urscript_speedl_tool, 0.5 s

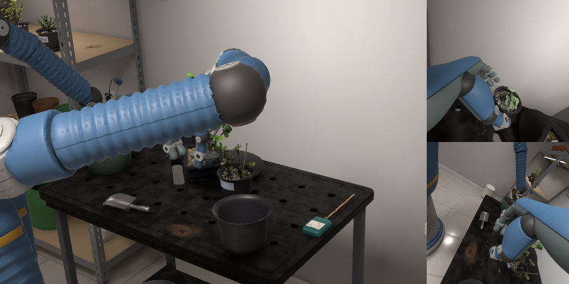R -113 729 1599, -5 100 5, -70 -7 71, 54, tips 27 35 198, 42 115 199, 11 115 199, -18 64 107. L -179 858 2134, 78 58 -24, -29 -1 -96, 121, tips 27 -2 198, 41 -151 200, 11 -148 200, -18 -65 106. Camera 949, -2 40 92, 100 6 0

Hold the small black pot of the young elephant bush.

speedl(in_tool([0.000, 0.000, 0.000, 0.00, 0.00, 0.00]), a=5) # right
rq_move(165) # right
set_thumb([0.000, 0.000, 0.000]) # right
set_index([0.000, 0.000, 0.000]) # right
set_middle([0.000, 0.000, 0.000]) # right
set_ring([0.000, 0.000, 0.000]) # right
speedl(in_tool([-0.004, 0.000, 0.087, 0.00, 0.00, 0.00]), a=5) # left
rq_move(81) # left
set_thumb([0.000, -0.010, 0.000]) # left
set_index([0.000, 0.018, 0.000]) # left
set_middle([0.000, 0.013, 0.000]) # left
set_ring([0.000, 0.000, 0.003]) # left
